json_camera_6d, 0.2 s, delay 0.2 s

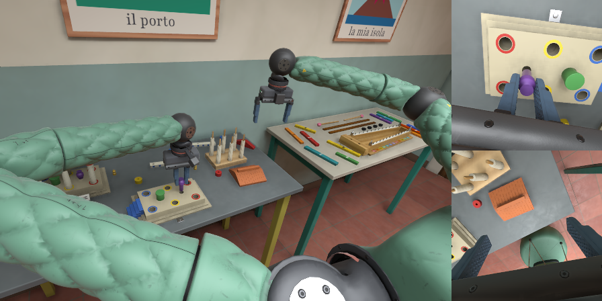R 169 -119 943, -9 84 53, 97 -4 23, 110. L -155 106 870, -9 84 53, -92 13 -37, 22. Camera 651, 9 -84 -53
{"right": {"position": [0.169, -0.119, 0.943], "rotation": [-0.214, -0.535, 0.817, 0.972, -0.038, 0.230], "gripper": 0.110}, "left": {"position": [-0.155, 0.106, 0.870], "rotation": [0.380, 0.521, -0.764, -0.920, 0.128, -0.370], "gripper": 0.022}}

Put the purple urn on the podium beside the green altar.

{"right": {"position": [0.169, -0.118, 0.943], "rotation": [-0.214, -0.534, 0.818, 0.973, -0.038, 0.230], "gripper": 0.110}, "left": {"position": [-0.156, 0.113, 0.875], "rotation": [0.380, 0.521, -0.764, -0.920, 0.128, -0.370], "gripper": 0.000}}
